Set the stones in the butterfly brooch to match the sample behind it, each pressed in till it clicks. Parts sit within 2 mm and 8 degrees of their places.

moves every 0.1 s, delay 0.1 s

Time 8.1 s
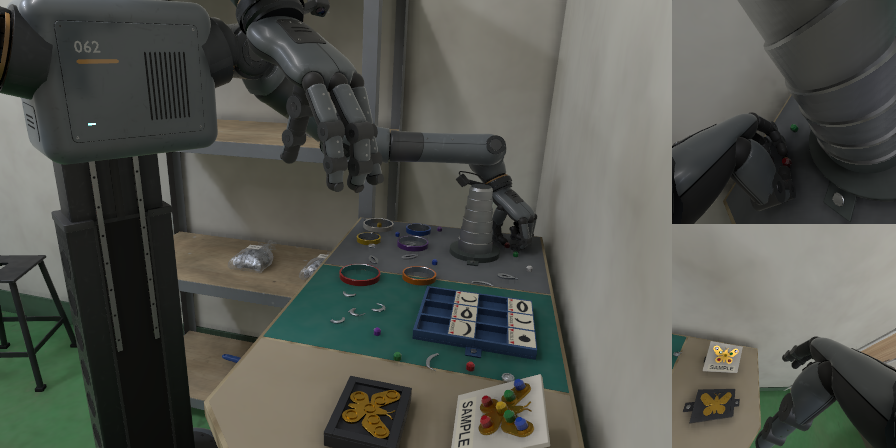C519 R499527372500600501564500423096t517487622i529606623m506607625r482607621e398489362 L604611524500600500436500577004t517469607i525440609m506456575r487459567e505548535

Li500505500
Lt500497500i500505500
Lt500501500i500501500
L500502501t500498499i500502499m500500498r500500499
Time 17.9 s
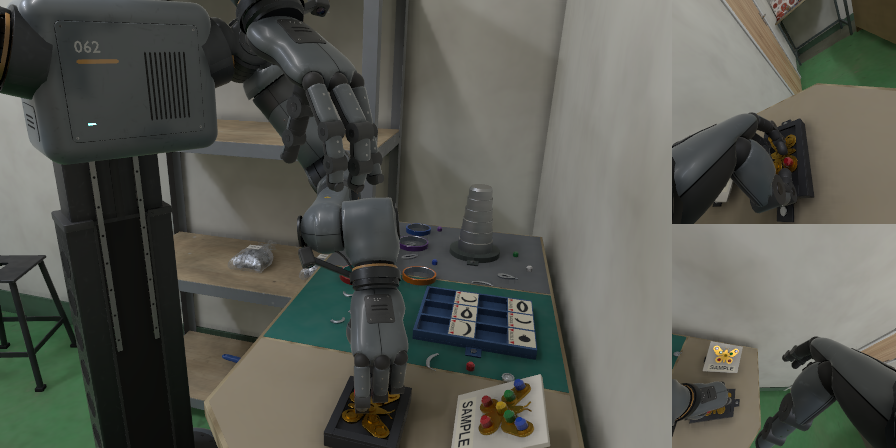C519 R499527372500600501564500423096t517487622i529606623m506607625r482607621e398489362 L511605382500600500492500600009t517472607i525437609m506456571r487460564e501561495

L500496500
L500493501
L500492502
L500494505
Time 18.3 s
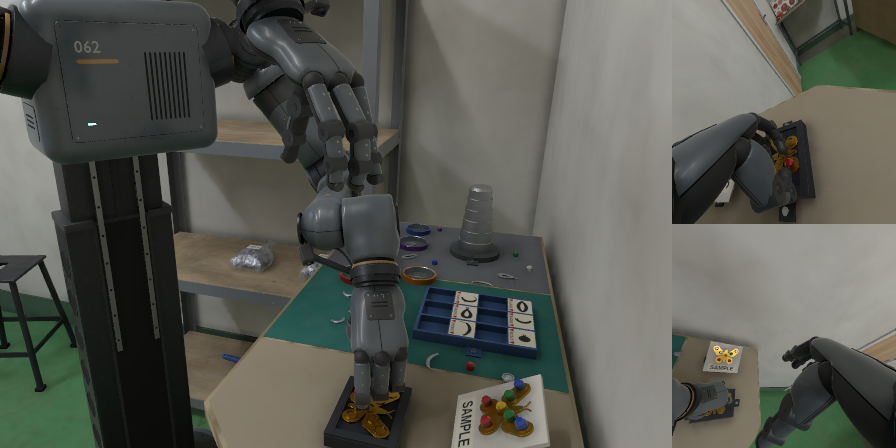C519 R499527372500600501564500423096t517487622i529606623m506607625r482607621e398489362 L511604382500600500492500600009t517472607i526436609m506456574r487460566e501561495

L499496508
L499498510
L499500510
L500502506
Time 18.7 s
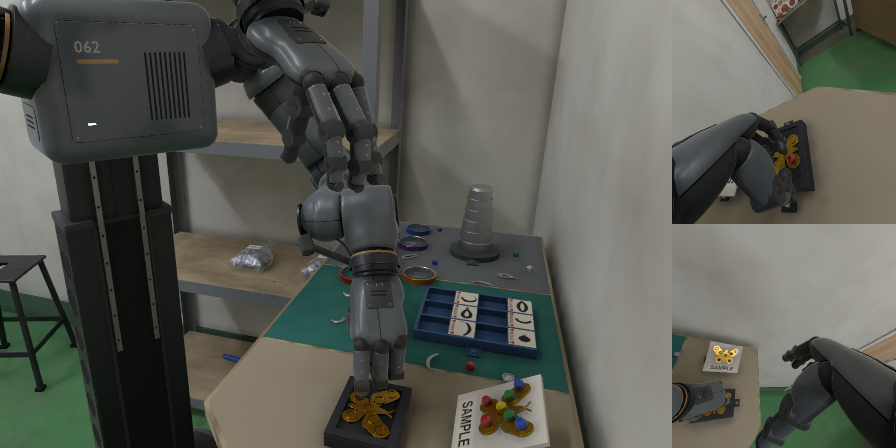C519 R499527372500600501564500423096t517487622i529606623m506607625r482607621e398489362 L511602385500600500492500600009t517472607i526436609m506456574r487460566e502561498

L500505503
L500508501
L500510500
L500512501
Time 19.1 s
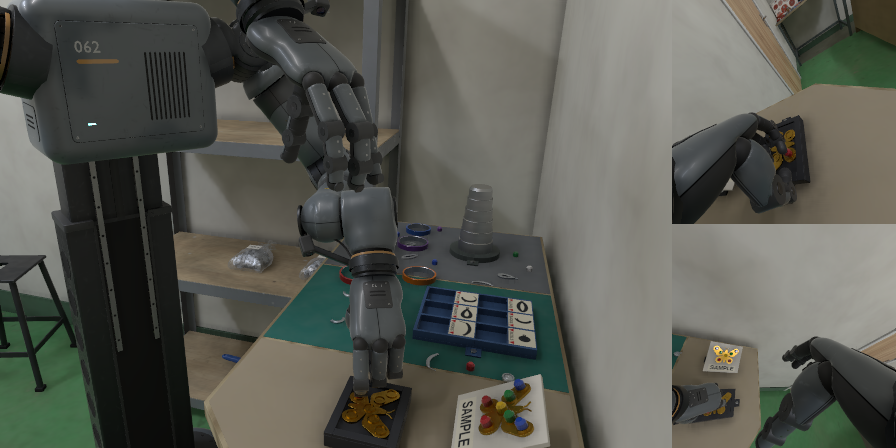C519 R499527372500600501564500423096t517487622i529606623m506607625r482607621e398489362 L511603387500600499492501600009t517472607i526436608m506456574r487460566e501561500

L500514502i500498502
L500514502i500497504
Li500496505
L500509503i500495506
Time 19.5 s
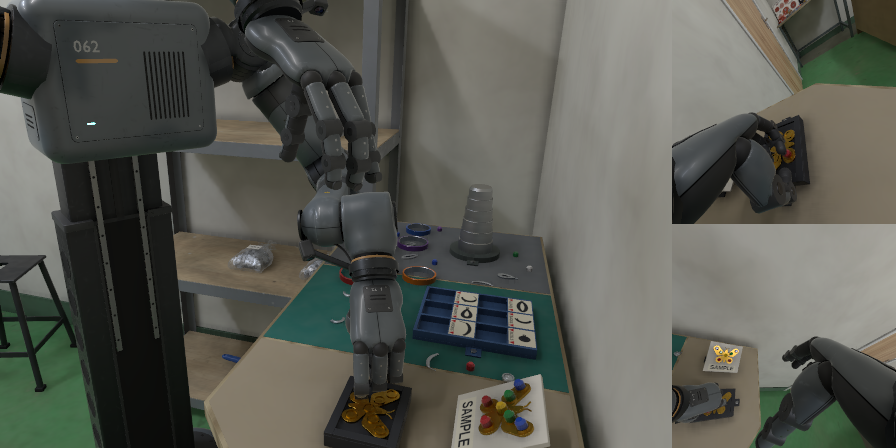C519 R498527373500600501564500423096t517487622i529606623m506607625r482607621e398489362 L511604386500600498492502600008t517472607i525438605m506456574r487460566e501561500

L500503503i500494507
L500497502i500494507
L500493501i500494506
L500492500
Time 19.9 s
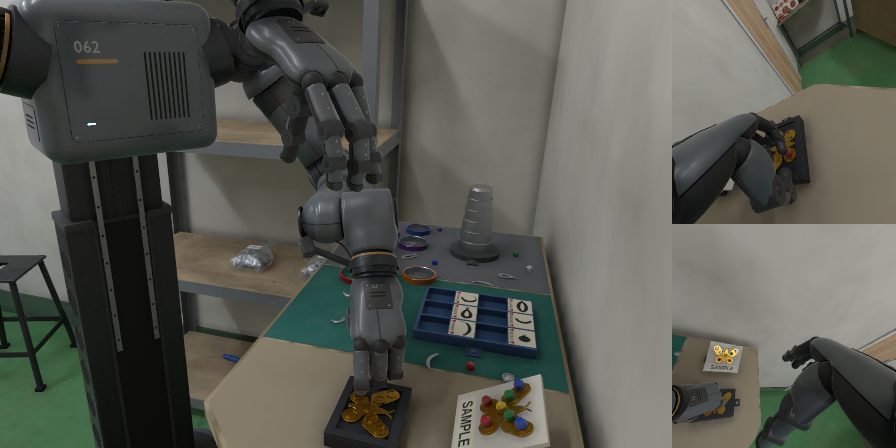C519 R499527373500600501564500423096t517487622i529606623m506607625r482607621e398489362 L511603387500600499492501600010t517472607i526435611m506456574r487460566e501561500

L499494500
L499496500i500502497
Li500504496
hold
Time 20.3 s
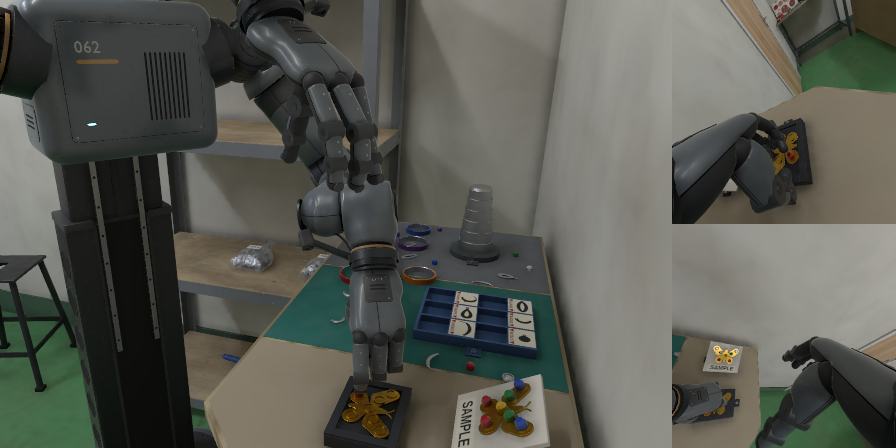C519 R499527372500600501564500423096t517487622i529606623m506607625r482607621e398489362 L511600387500600500492500600011t517472607i526433611m506456574r487460566e502560500

hold
hold
L501497501500501500500
L502494503
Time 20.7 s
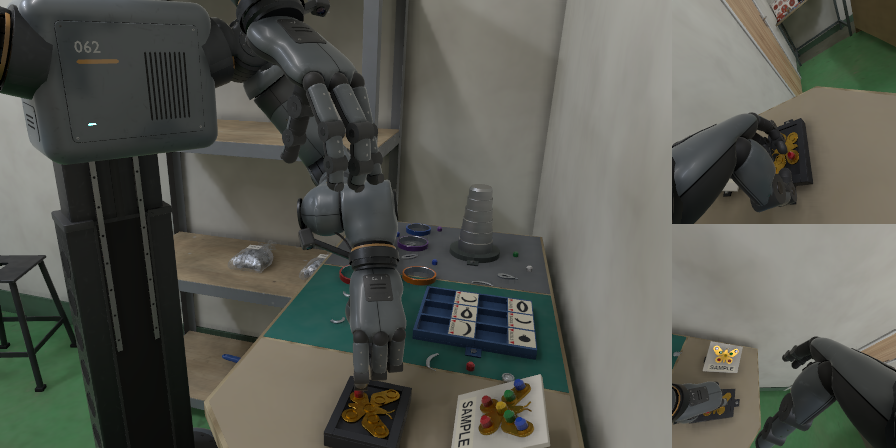C519 R499527372500600501564500423096t517487622i529606623m506607625r482607621e398489362 L511600387500600500492500600010t517472607i526435609m506456574r487460566e502560500

L507494510500503500500
L511497517500506500500
L517499524500508500500
L521500529500510500500
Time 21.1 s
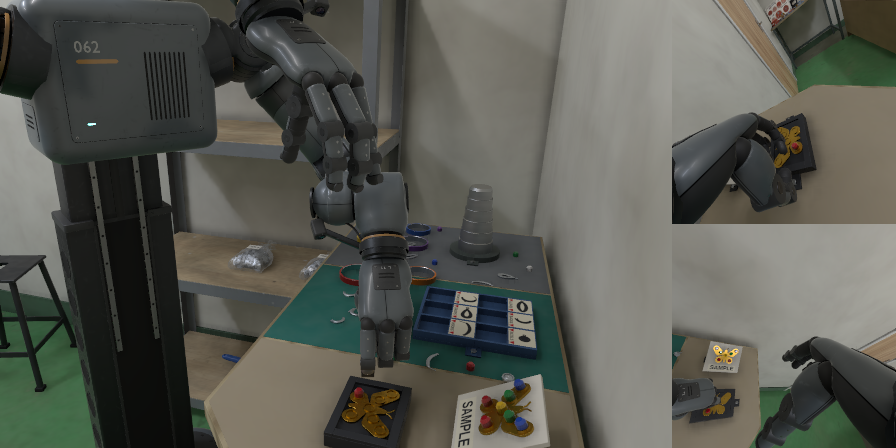C519 R499527372500600501564500423096t517487622i529606623m506607625r482607621e398489362 L514599392500600500498500600010t517472607i526435609m506456574r487460566e504559504

L523502533500511500500
L522505533500511500500
L518508527500509500500
L514511519500507500500
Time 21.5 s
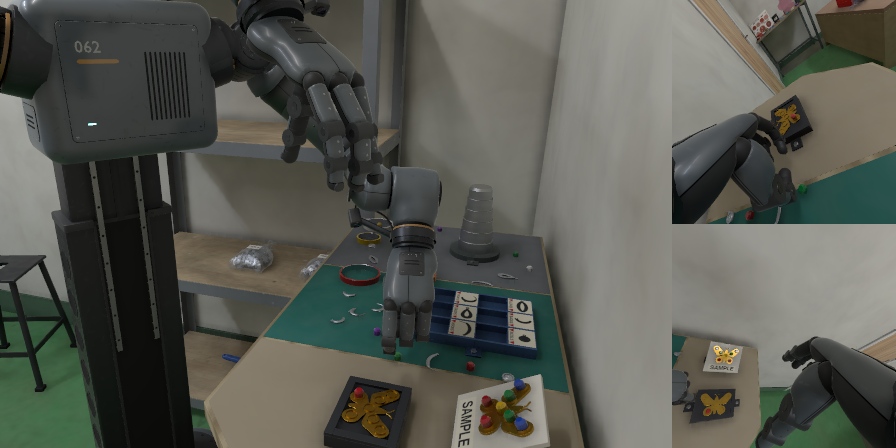C519 R499527373500600501564500423096t517487622i529606623m506607625r482607621e398489362 L524600406500600499514500599010t517472607i526435609m506456574r487460566e509553515

L508512510
L503510504
L500507501
L499504500
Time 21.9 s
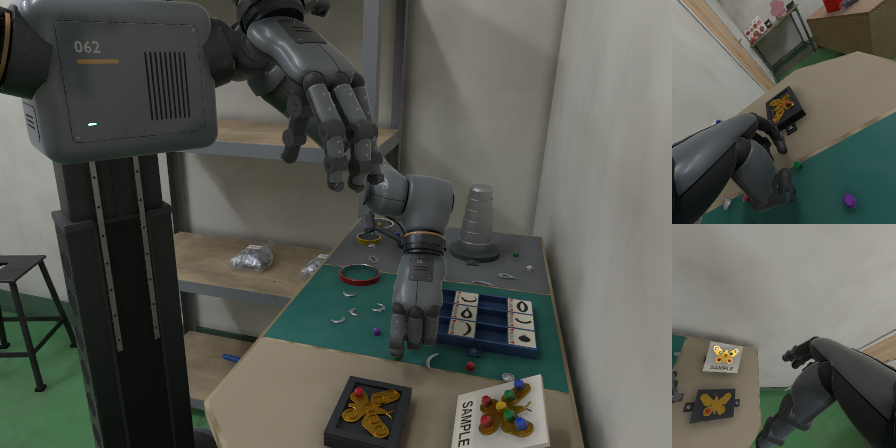C519 R499527372500600501564500423096t517487622i529606623m506607625r482607621e398489362 L527605409500600500518500598010t517472607i526435609m506456574r487460566e510551519

hold
hold
hold
L497505500
L495510500
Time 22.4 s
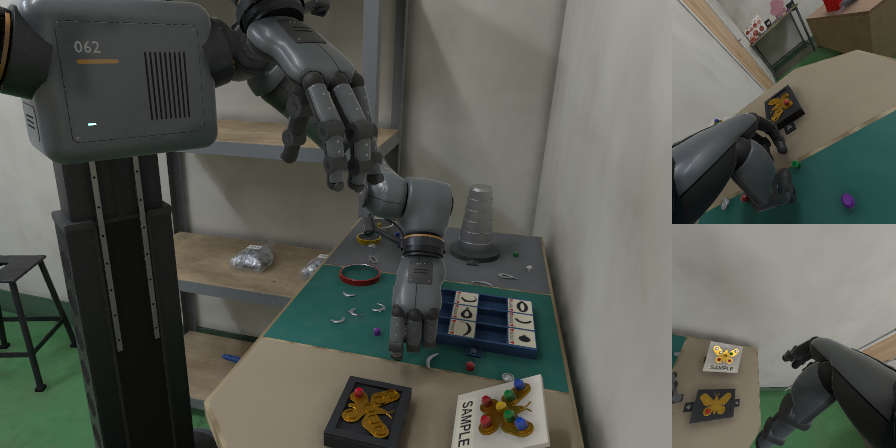C519 R499527372500600501564500423096t517487622i529606623m506607625r482607621e398489362 L527605409500600500518500598010t517472607i526435609m506456574r487460566e509551518

L496512500
L499510500
L500509500
L500507500
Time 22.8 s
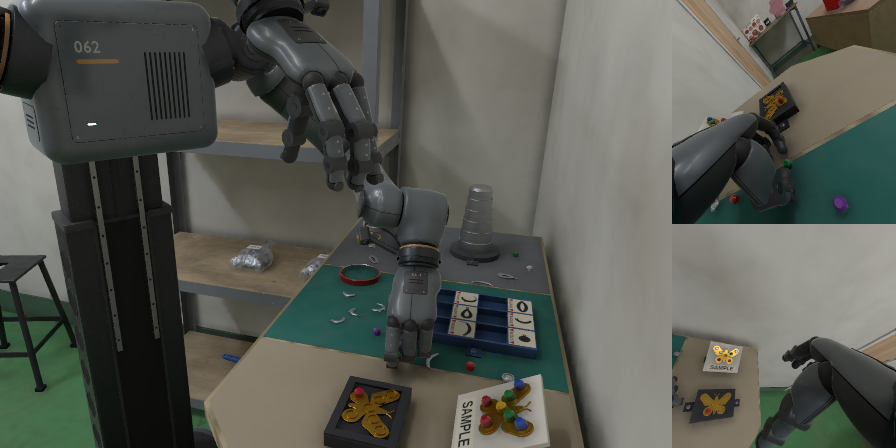C519 R499527372500600501564500423096t517487622i529606623m506607625r482607621e398489362 L526610409500600500518500598010t517472607i526435609m506456574r487460566e508553518

L500504500
L500504501t500501500
Lt500499499i500502499m500500499r500500499
Lt501496499i500504499m500500497r500500497
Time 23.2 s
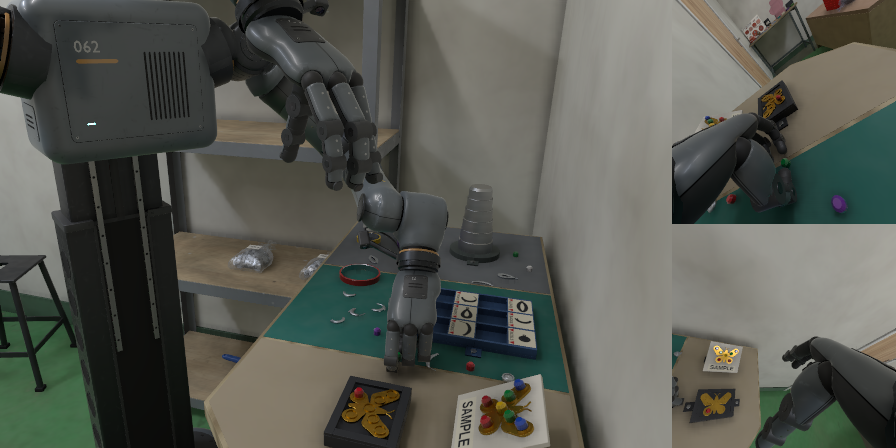C519 R499527373500600501564500423096t517487622i529606623m506607625r482607621e398489362 L526611409501600499518501598010t517472607i526436608m506456574r487460566e508553518

Lt501495499i500505498
L500502501i500505499m500500497r500500497
L500499501t500496499i500504499m500500497r500500497
L500493499t500496500m500500497
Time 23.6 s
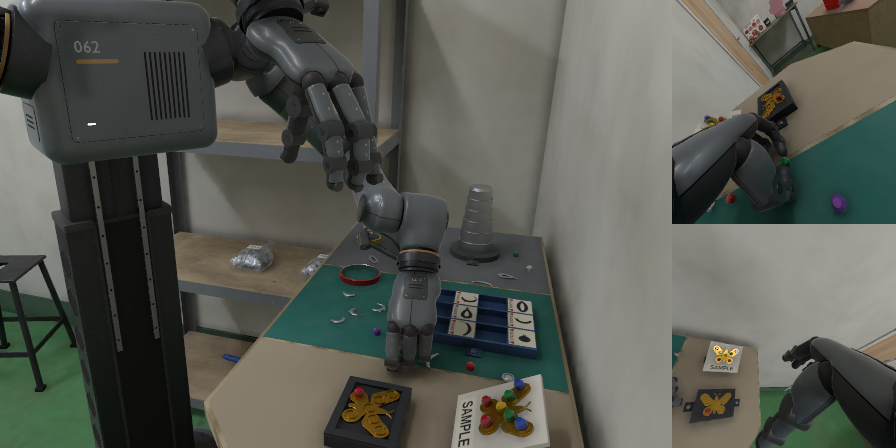C519 R499527373500600501564500423096t517487622i529606623m506607625r482607621e398489362 L526611409500600499518500598004t518469606i525441607m506456571r487459563e508553518

L499484495i500502500m500500497r500500497
L497478490t500497500i500503500m500500497
L493478478501499500500t501496499m500500497r500499497
L490480466500497500500i500504499m500500497
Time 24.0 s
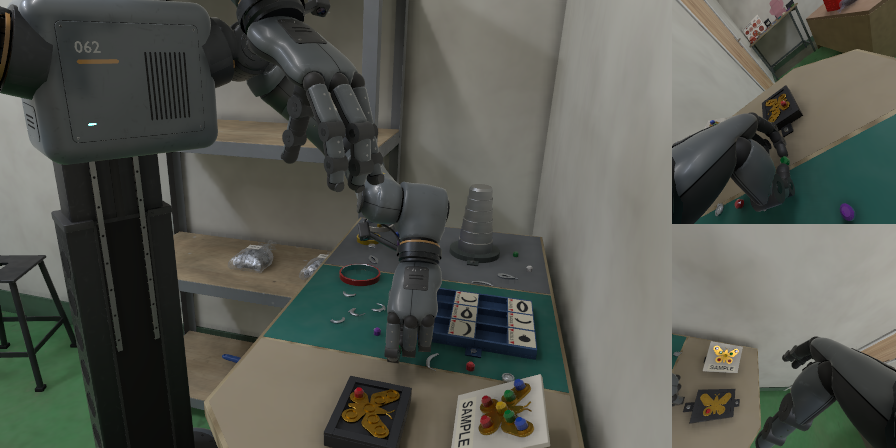C519 R499527373500600501564500423096t517487622i529606623m506607625r482607621e398489362 L525604406500600500518500598001t518466606i525443607m506456567r487459559e510552514

L488485456500497500500t501495499i500505499r500499498
L486490451500497500500m500499498r500499499
L485494451500497500500r500499499
L486497455500497500500t501494498i500506497r500499499
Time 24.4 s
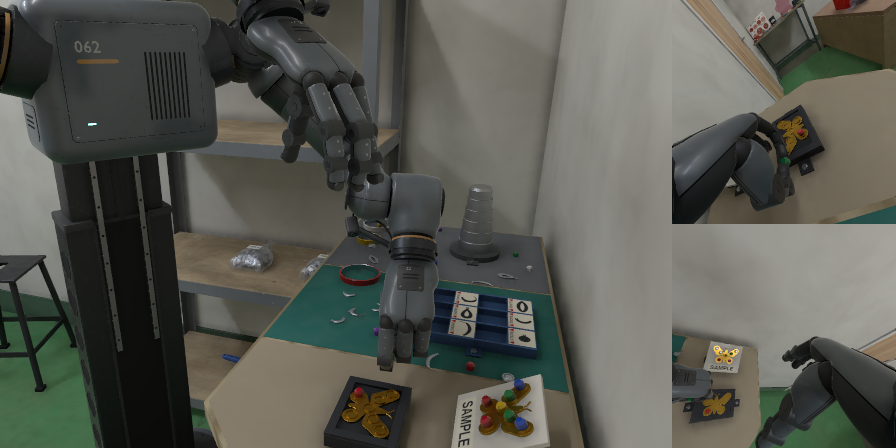C519 R499527372500600501564500423096t517487622i529606623m506607625r482607621e398489362 L519599387500600500513500599000t518466607i525443608m506456564r487458557e509554496

L488499462500497500500
L491502471
L495506483499499500500
L498508493
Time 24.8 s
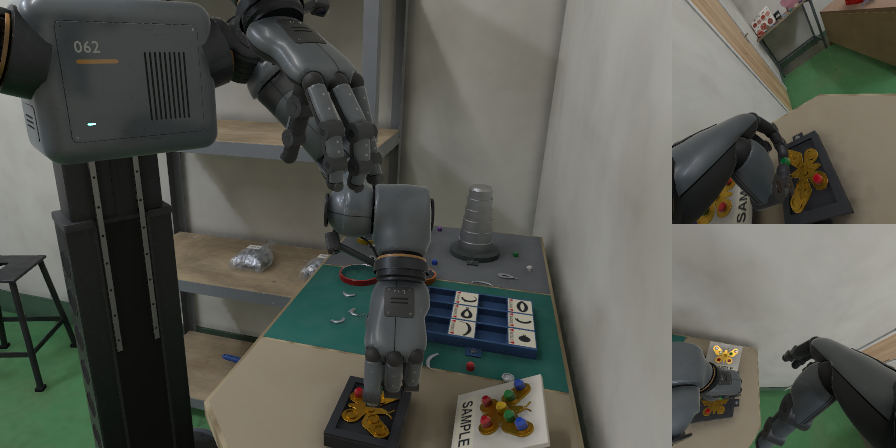C519 R499527372500600501564500423096t517487622i529606623m506607625r482607621e398489362 L515599373500600501510499599000t517466607i525443608m506455564r486457556e507554485

L499507498
hold
L500501501
hold
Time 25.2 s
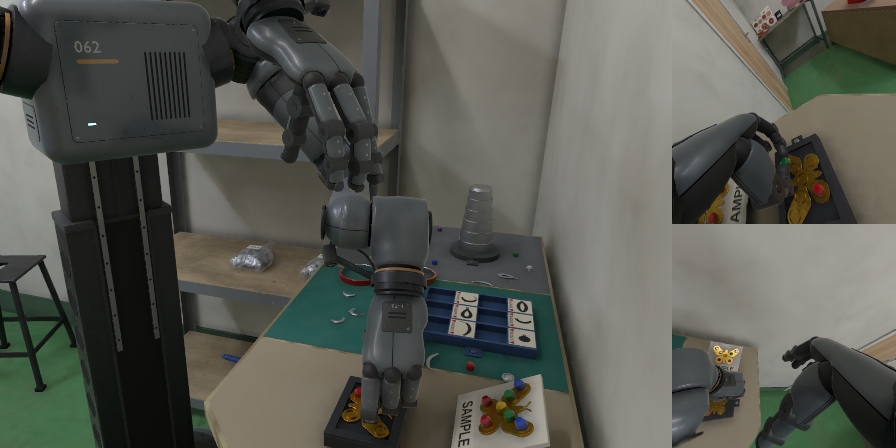C519 R499527373500600501564500423096t517487622i529606623m506607625r482607621e398489362 L514601371500600500510500600000t517466607i525443608m506455564r486457556e506554483

hold
L500500500
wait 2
L500504500
L500508501
L499508501
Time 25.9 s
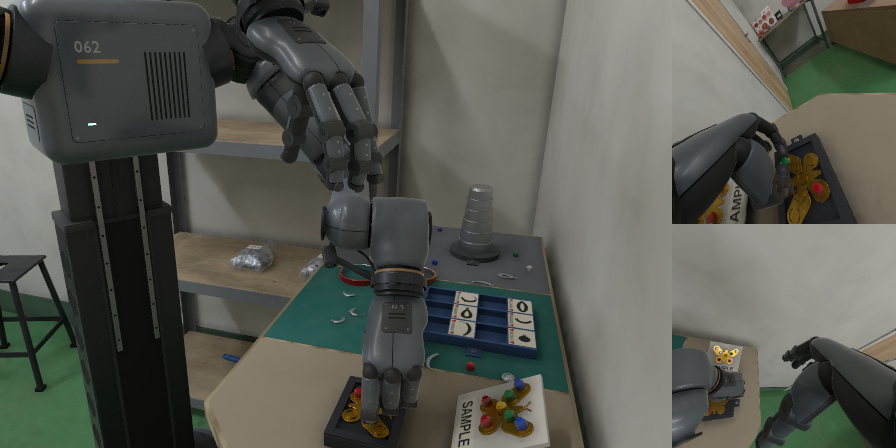C519 R499527372500600501564500423096t517487622i529606623m506607625r482607621e398489362 L514602371500600500510500600000t517466607i525443608m506455564r486457556e506554483

L500506501
L500504500
L500503500
hold
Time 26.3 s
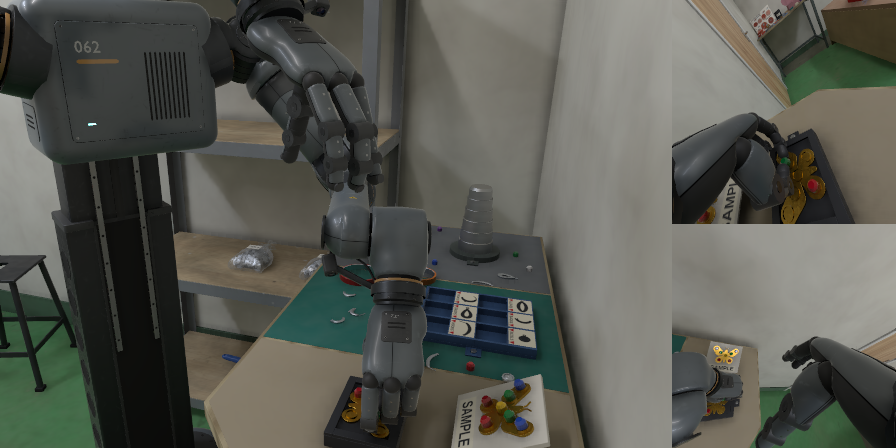C519 R499527372500600501564500423096t517487622i529606623m506607625r482607621e398489362 L514605372500600500510500600000t517466607i525444608m506455564r486457556e505555484

hold
hold
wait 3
L500500500t502495499i500504498
Lt501498499i500502499
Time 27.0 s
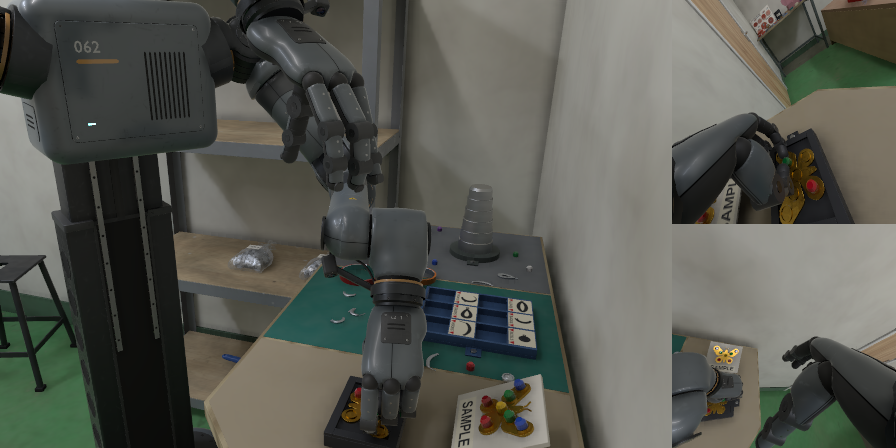C519 R499527372500600501564500423096t517487622i529606623m506607625r482607621e398489362 L514605372500600500510500600000t517466607i525444608m506455564r486457556e505555483

Lt500501500i500499500
Lt500502500
Lt500503500i500498500
Lt500503500i500497500
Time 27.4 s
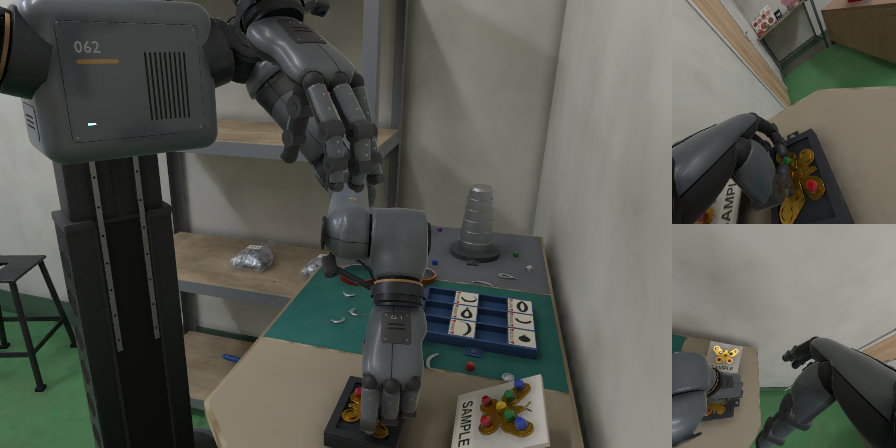C519 R499527372500600501564500423096t517487622i529606623m506607625r482607621e398489362 L514605372500600500510500600002t517468607i525442608m506455564r486457556e505555483

Lt500505500i501494500m500500502r500501502
Lt500503500m500501506r500501505
Lm500500506r500503506
Li500498501m500500506r500502506
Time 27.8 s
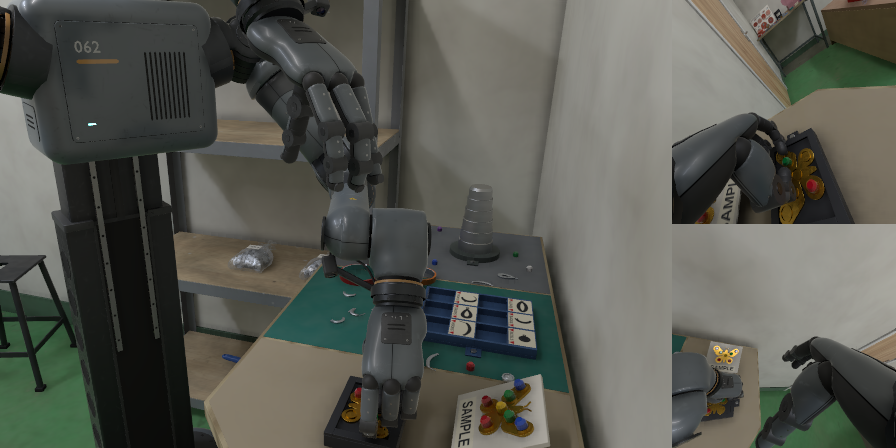C519 R499527372500600501564500423096t517487622i529606623m506607625r482607621e398489362 L514605372500600500510500600008t517471607i525437608m506456567r487458560e505555483

L499499500m500500505r500501505
L500496500m500501504r500500504
L500494501m500500503
L500493501
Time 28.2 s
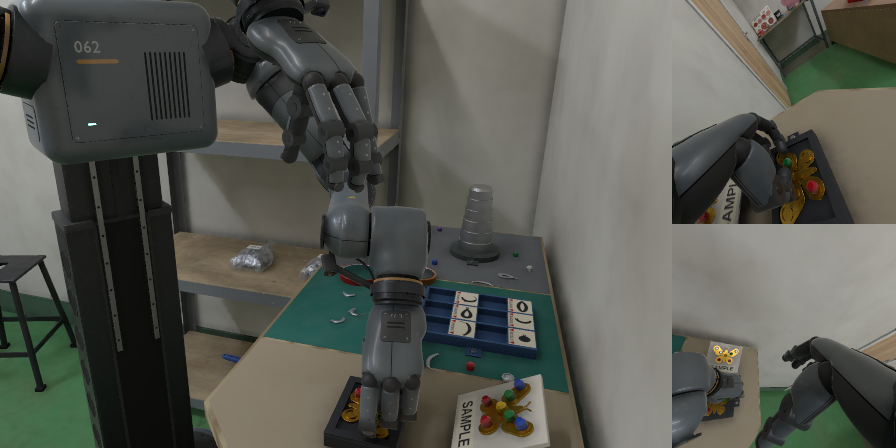C519 R499527372500600501564500423096t517487622i529606623m506607625r482607621e398489362 L514604371500600500510500600009t517471607i526436609m506456574r487460566e505555484

L501494503
L502495506
L502497508
L502499509
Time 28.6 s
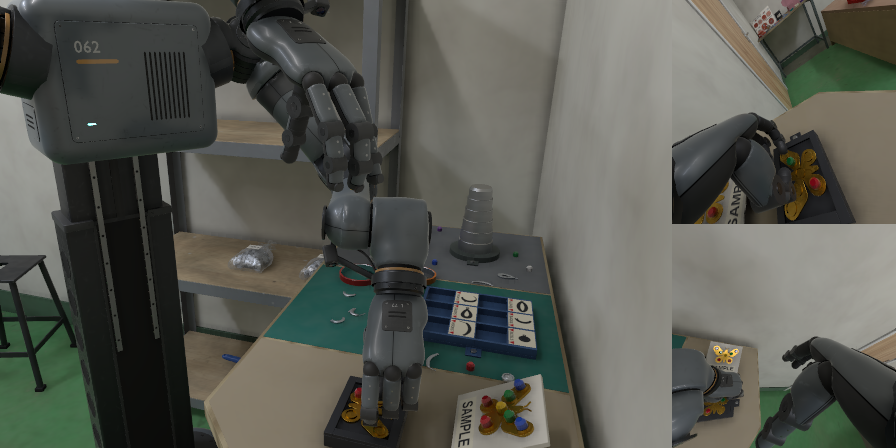C519 R499527372500600501564500423096t517487622i529606623m506607625r482607621e398489362 L515602373500600500510500600009t517471607i526436609m506456575r487460566e506555485

L502501507
L502504504
L500506502
L499509500
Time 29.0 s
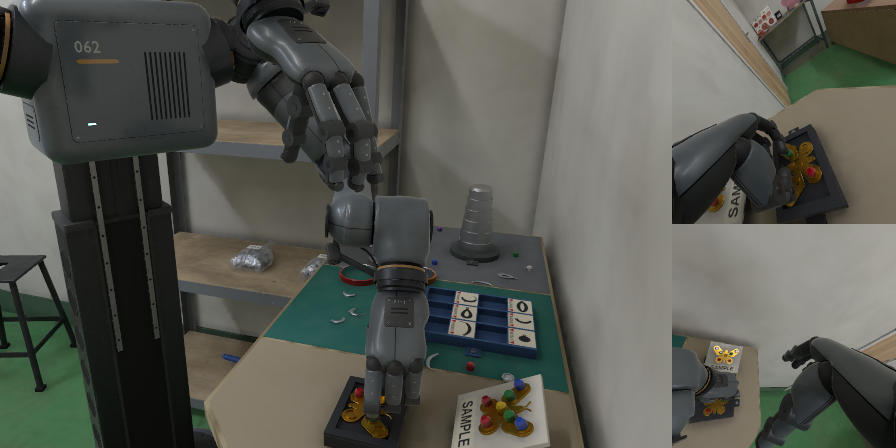C519 R499527373500600501564500423096t517487622i529606623m506607625r482607621e398489362 L515603376500600500510500600009t517471607i526436609m506456575r487460566e506555488

L500512501
L500513501
L500514502
L500514503i500497504
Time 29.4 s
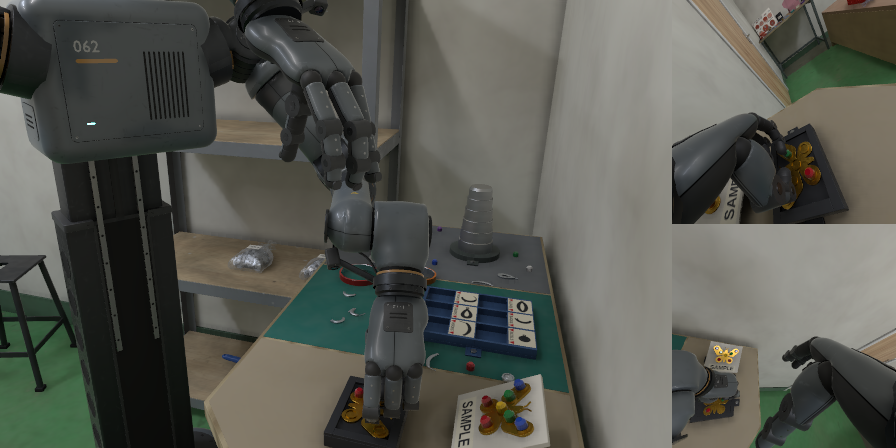C519 R498527373500600501564500423096t517487622i529606623m506607625r482607621e398489362 L515604375500600498510502600008t517471607i525438606m506456575r487460566e506555487

L500512503i500496505
L500506503i500495506
L500500503i500494506
L500495502i500494506
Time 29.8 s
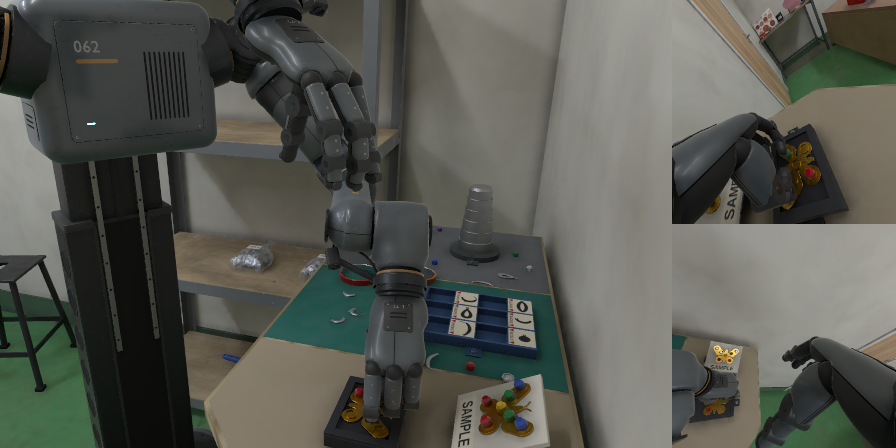C519 R499527373500600501564500423096t517487622i529606623m506607625r482607621e398489362 L515604375500600499510502600008t517471607i525437607m506456575r487460566e506555488

L500492501
L500492500
L500494500i500501498
Li500503497
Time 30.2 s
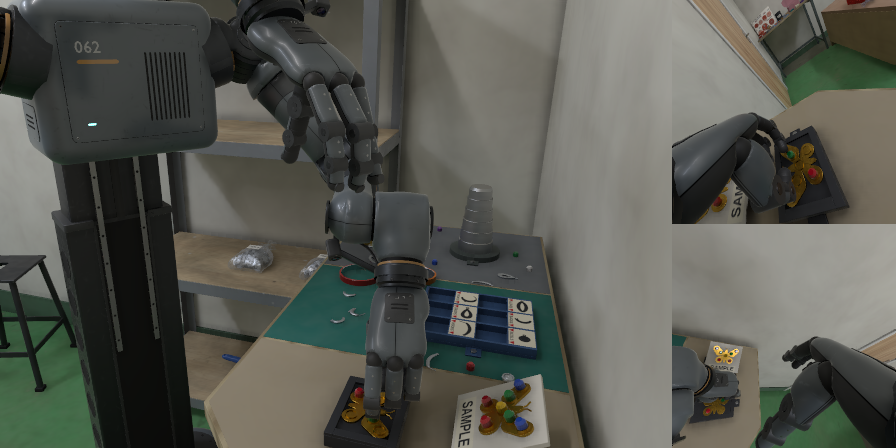C519 R499527372500600501564500423096t517487622i529606623m506607625r482607621e398489362 L515601376500600500510500600011t517471607i526432612m506456575r487460566e507555488

Li500503497
hold
hold
L500496501500499500500
L503492504500498500500
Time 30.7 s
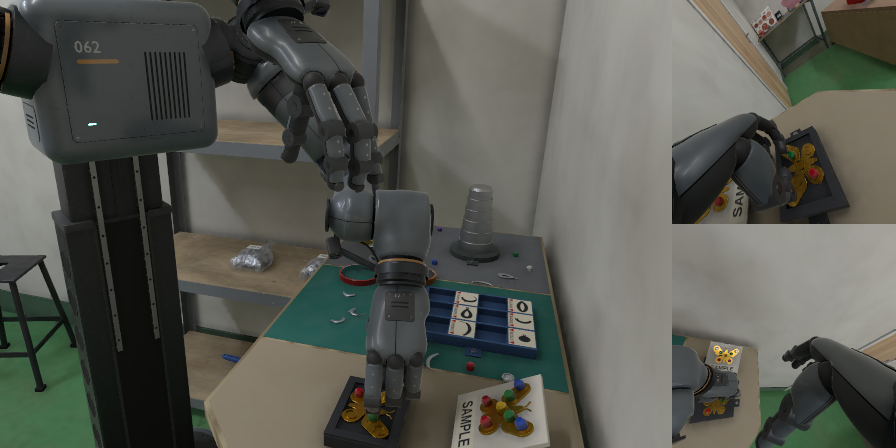C519 R499527372500600501564500423096t517487622i529606623m506607625r482607621e398489362 L515601376500600500510500600009t517472607i526435609m506456575r487460566e507555488

L510490512500495500500
L516491520500491500500
L522493529500487500500
L525494536500484500500
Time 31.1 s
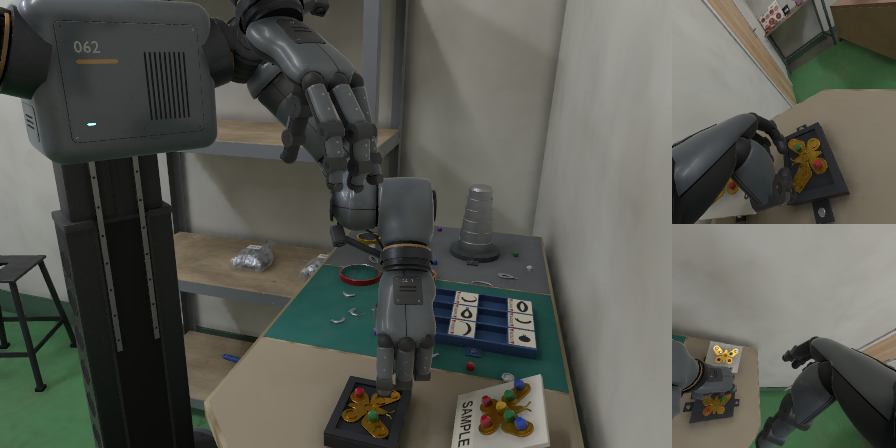C519 R499527372500600501564500423096t517487622i529606623m506607625r482607621e398489362 L519597380500600500502500600009t517471607i526435609m506456575r487460566e508555493

L528494541500482499500
L528495544501482500500
L526496545501481500500
L525496546500481500500
